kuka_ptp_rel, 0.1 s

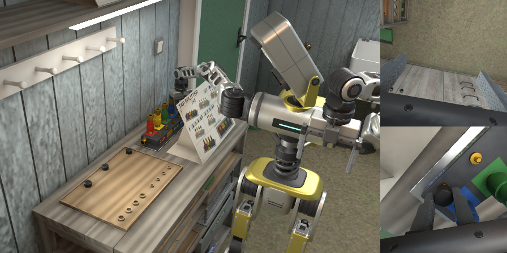R joints 89 145 -138 34 133 -66 2, -337 -626 905, 0 0 -100, 84 -54 0, 28. L joints 152 27 -121 88 -38 97 -131, 381 135 1311, 0 0 -100, 0 100 0, 110. Torso joints 477. Base. Camera 1250 156 1857, -78 -35 -51, -44 89 6

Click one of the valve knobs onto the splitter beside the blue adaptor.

R: PTP_REL {A1 2.16, A2 0.35, A3 2.63, A4 -1.26, A5 -4.22, A6 -0.81, A7 0.44}
R: GRIP(15.8)
L: PTP_REL {A1 -0.02, A2 -0.01, A3 -0.01, A4 0.12, A5 -0.01, A6 -0.11, A7 0.07}
